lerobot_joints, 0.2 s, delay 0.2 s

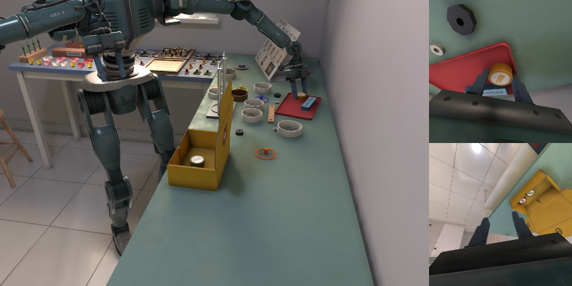R joints 87 48 -75 142 73 -100 90, 357 -151 1057, 44 0 -90, 0 100 0, 50. L joints 50 81 -95 47 -39 41 121, 344 713 786, 34 0 -94, 3 100 1, 50. Torso joints 423. Base. Camera 1352 -462 1415, -71 48 -51, 57 82 0
{"right_j1.pos": 87.5, "right_j2.pos": 48.1, "right_j3.pos": -75.1, "right_j4.pos": 142.4, "right_j5.pos": 73.0, "right_j6.pos": -100.5, "right_j7.pos": 90.1, "right_grip.pos": 45, "left_j1.pos": 49.6, "left_j2.pos": 80.6, "left_j3.pos": -95.3, "left_j4.pos": 47.4, "left_j5.pos": -39.1, "left_j6.pos": 40.6, "left_j7.pos": 120.9, "left_grip.pos": 45, "t1.pos": 422.6, "forward.pos": 0.0, "left.pos": 0.0, "turn_left.pos": 0.0}

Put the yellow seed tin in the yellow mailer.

{"right_j1.pos": 87.5, "right_j2.pos": 48.1, "right_j3.pos": -75.1, "right_j4.pos": 142.4, "right_j5.pos": 73.0, "right_j6.pos": -100.4, "right_j7.pos": 90.1, "right_grip.pos": 45, "left_j1.pos": 57.3, "left_j2.pos": 88.3, "left_j3.pos": -93.0, "left_j4.pos": 57.1, "left_j5.pos": -51.7, "left_j6.pos": 45.7, "left_j7.pos": 128.8, "left_grip.pos": 43, "t1.pos": 422.6, "forward.pos": 0.1, "left.pos": -0.1, "turn_left.pos": 0.0}
